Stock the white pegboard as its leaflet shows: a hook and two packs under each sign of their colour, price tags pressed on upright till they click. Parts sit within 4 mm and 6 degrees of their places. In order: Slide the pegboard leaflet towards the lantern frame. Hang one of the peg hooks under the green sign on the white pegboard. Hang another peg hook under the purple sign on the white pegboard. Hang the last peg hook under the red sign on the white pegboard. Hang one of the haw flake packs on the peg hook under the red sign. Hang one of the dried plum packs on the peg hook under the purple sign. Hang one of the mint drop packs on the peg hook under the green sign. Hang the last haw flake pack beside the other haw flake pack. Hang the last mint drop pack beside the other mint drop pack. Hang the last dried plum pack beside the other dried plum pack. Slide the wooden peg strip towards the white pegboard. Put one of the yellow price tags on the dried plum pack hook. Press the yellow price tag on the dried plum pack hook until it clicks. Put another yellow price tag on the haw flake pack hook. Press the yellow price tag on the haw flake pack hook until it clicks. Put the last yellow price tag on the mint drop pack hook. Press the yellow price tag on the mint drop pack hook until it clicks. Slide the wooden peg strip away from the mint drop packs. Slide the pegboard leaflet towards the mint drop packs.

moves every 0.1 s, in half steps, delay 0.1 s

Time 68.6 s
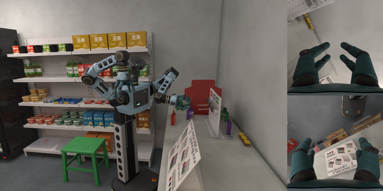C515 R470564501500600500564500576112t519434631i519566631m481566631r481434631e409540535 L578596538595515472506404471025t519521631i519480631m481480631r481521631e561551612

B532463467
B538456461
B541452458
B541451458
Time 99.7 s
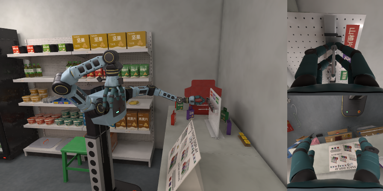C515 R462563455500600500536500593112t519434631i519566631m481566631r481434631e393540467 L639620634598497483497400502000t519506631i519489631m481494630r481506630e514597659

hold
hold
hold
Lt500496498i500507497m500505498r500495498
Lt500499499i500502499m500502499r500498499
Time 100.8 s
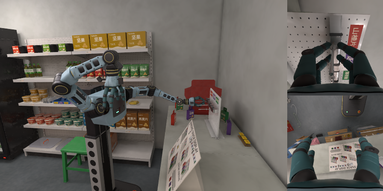C515 R462563455500600500536500593112t519434631i519566631m481566631r481434631e393540467 L639623634598497483497400502020t519516631i519480631m481486631r481514631e514598659

Lt500502500i500501500
hold
Li500503500
hold
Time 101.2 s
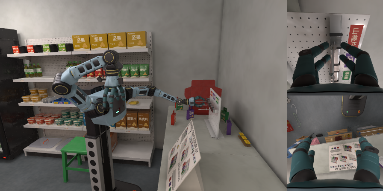C515 R462563455500600500536500593112t519434631i519566631m481566631r481434631e393540467 L639623634598497483497400502026t519520631i519478631m481480631r481520631e514598659

hold
L473498505t500498499i500503499m500503499r500497499
L444498508t500490497i500515495m500515495r500485495
L406498518t500496499i500506498m500506498r500494498
L381496522499502503500t500489497i500517494m500517494r500484494
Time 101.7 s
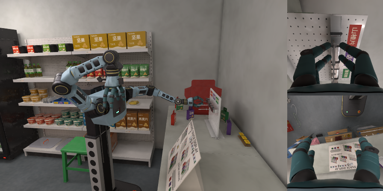C515 R462563454500600500536500593112t519434631i519566631m481566631r481434631e393540467 L634623635598497483497400502014t519515629i519486629m481486629r481514629e512597662

L364494524491506513500t500504502i500495503m500494503r500506503
L358490520482512527500
L362486511470522538500
L371486507463530546500
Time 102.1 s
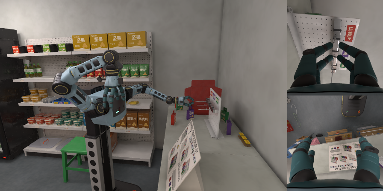C515 R462563455500600500536500593112t519434631i519566631m481566631r481434631e393540467 L612623639598505480507401508015t519517631i519485630m481485630r481514630e494594676

L389488502469534549500
L404488501483534551500
L418488497499536552500i500499500
L425488493515534557500e477394489
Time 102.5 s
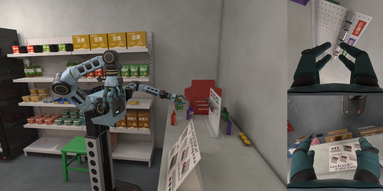C515 R462563455500600500536500593112t519434631i519566631m481566631r481434631e393540467 L593622640588527462537409519019t519518631i519483631m481482631r481517631e476588683

L433492491529532562500e496390479
L439496490540530562500
L448500490547526562500
L454502494548522561500
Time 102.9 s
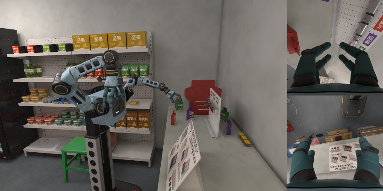C515 R462563455500600500536500593112t519434631i519566631m481566631r481434631e393540467 L582622639565561455566425496020t519518631i519482631m481482631r481518631e473571680

L459504494551518562500
L463506494551514562500e569458459
L465510493551512557500
L470512490547510553500
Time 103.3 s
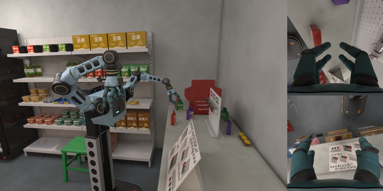C515 R462563455500600500536500593112t519434631i519566631m481566631r481434631e393540467 L575624638535590473586458470020t519518631i519482631m481482631r481518631e481562675

L474514488540510547500
L478516488531508540500
L481518489524506530500
L487516491516504523500
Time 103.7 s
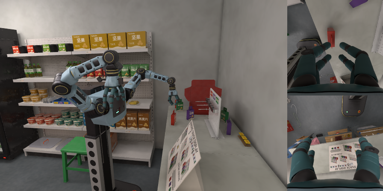C515 R462563454500600500536500593112t519434631i519566631m481566631r481434631e393540467 L570627637508599494591490459020t519518631i519482631m481482631r481518631e493556665

L490512494510502515500
hold
hold
hold
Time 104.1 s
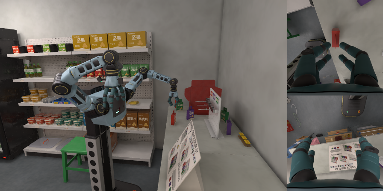C515 R462563455500600500536500593112t519434631i519566631m481566631r481434631e393540467 L569629636500600500591500458020t519518631i519482631m481482631r481518631e499554660

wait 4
L499528503
L501556502
L501574502
L501572502
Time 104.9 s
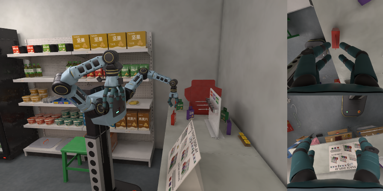C515 R462563454500600500536500593112t519434631i519566631m481566631r481434631e393540467 L569631636500600500591500458020t519518631i519482631m481482631r481518631e500555660

L498554501
L497536499
hold
hold
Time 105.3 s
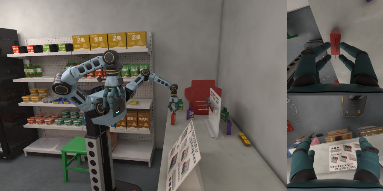C515 R462563455500600500536500593112t519434631i519566631m481566631r481434631e393540467 L569642636499600500591501458020t519518631i519482631m481482631r481518631e503559660

L498500501
hold
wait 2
Lt500495500i500506500m500505500r500495500
hold
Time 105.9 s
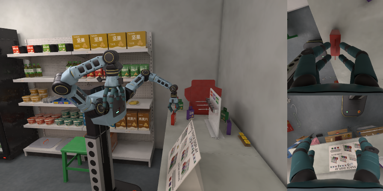C515 R462563455500600500536500593112t519434631i519566631m481566631r481434631e393540467 L569644636500600500591500458020t519518631i519482631m481482631r481518631e503559660

Lt500495500m500505500r500495500
Lt500495500i500506500m500505500r500495500
Lt500495500i500506500m500505500r500495500
Lt500495500i500506500m500505500r500495500
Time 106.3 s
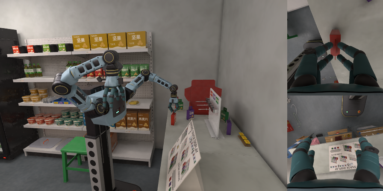C515 R462563455500600500536500593112t519434631i519566631m481566631r481434631e393540467 L569644636500600500591500458008t519512631i519488631m481487631r481512631e503559660

Lt500495500i500506500m500505500r500495500
Lt500495500m500505500r500495500
Lt500496498i500507497m500505497r500494497
Lt500491495i500516492m500514493r500486493
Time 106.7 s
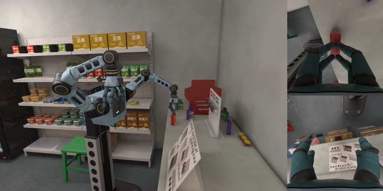C515 R462563455500600500536500593112t519434631i519566631m481566631r481434631e393540467 L569644636500600500591500458000t519508632i519492632m481492632r481508632e503559660

Lt500486491i500524485m500521487r500478487
Lt500485492m500522487r500478487
L497494499t500486492r500479487
L497470499m500521488
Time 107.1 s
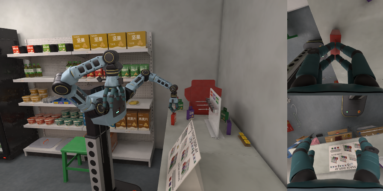C515 R462563455500600500536500593112t519434631i519566631m481566631r481434631e393540467 L569644636500600500591500458000t519506630i519494631m481494630r481506631e503559660

L496442500
L492404502499498498500r500480488
L488378504499496498500
L480356505500494500500
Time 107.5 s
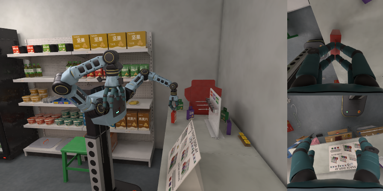C515 R462563455500600500536500593112t519434631i519566631m481566631r481434631e393540467 L569636636500600500591500458000t519506630i519494631m481494630r481506630e500557661

L472346507501490502500
L461344511501486502500
L451348514501482502500
L437364516501478502500
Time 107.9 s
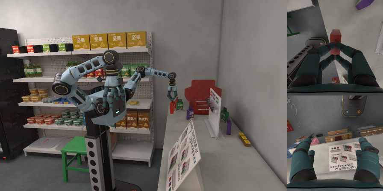C515 R462563455500600500536500593112t519434631i519566631m481566631r481434631e393540467 L565612638501600499593499463000t519506630i519494631m481494630r481506630e492550661

L427388519501472502500
L424434523502468504500
L431478523501466502500
L452510520501472502500e463512525
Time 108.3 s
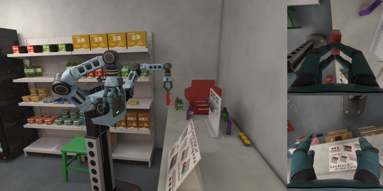C515 R462563455500600500536500593112t519434631i519566631m481566631r481434631e393540467 L555592641501600500597499477000t519506630i519494631m481494630r481506630e481544662

L472522512499480503500e483520524
L489518505e499516516
Le504508507
hold
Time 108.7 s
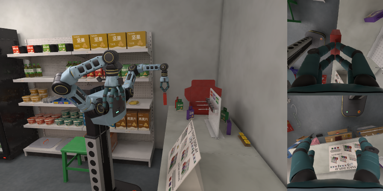C515 R461563455500600500536500593112t519434631i519566631m481566631r481434631e393540467 L549594643501600500599499490000t519506630i519494631m481494630r481506630e476547666

hold
hold
hold
B502503498
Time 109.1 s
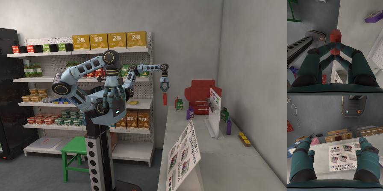C515 R462563455500600500536500593112t519434631i519566631m481566631r481434631e393540467 L549595643500600500600500491000t519506630i519494631m481494630r481506630e476547667

B507511492
B514524484
B521536476
B527545470
